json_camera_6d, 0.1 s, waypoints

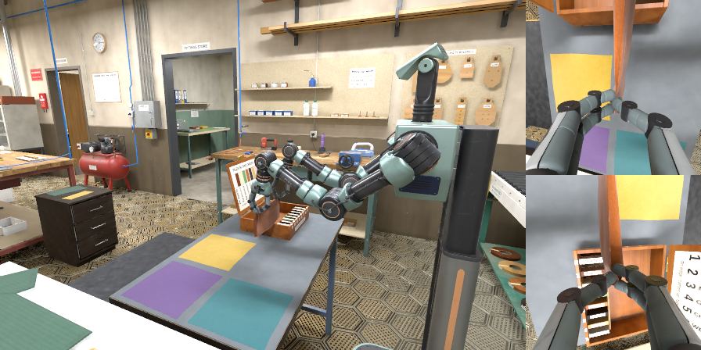R 76 106 1435, -24 95 21, -89 -30 36, 0, tips 0 -5 144, 12 7 147, -12 8 145. L -21 152 1249, -14 90 42, 88 30 -36, 0, tips 0 7 143, 12 -5 145, -12 -5 145. Base. Camera 1458, 0 -97 -24
{"right": {"position": [0.076, 0.106, 1.435], "rotation": [-0.399, 0.097, -0.912, -0.885, -0.300, 0.356], "gripper": 0.000, "thumb": [0.000, -0.005, 0.144], "index": [0.012, 0.007, 0.147], "middle": [-0.012, 0.008, 0.145]}, "left": {"position": [-0.021, 0.152, 1.249], "rotation": [0.446, -0.322, 0.835, 0.884, 0.302, -0.356], "gripper": 0.000, "thumb": [0.000, 0.007, 0.143], "index": [0.012, -0.005, 0.145], "middle": [-0.012, -0.005, 0.145]}, "base": [0.000, 0.000, 0.000]}

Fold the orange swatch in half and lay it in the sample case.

{"right": {"position": [0.076, 0.106, 1.435], "rotation": [-0.400, 0.095, -0.911, -0.887, -0.291, 0.359], "gripper": 0.000, "thumb": [0.000, 0.004, 0.140], "index": [0.012, -0.005, 0.142], "middle": [-0.012, 0.003, 0.143]}, "left": {"position": [-0.021, 0.152, 1.249], "rotation": [0.446, -0.321, 0.836, 0.885, 0.300, -0.357], "gripper": 0.000, "thumb": [0.000, -0.001, 0.140], "index": [0.012, 0.000, 0.142], "middle": [-0.012, 0.002, 0.142]}, "base": [0.025, -0.054, -0.001]}
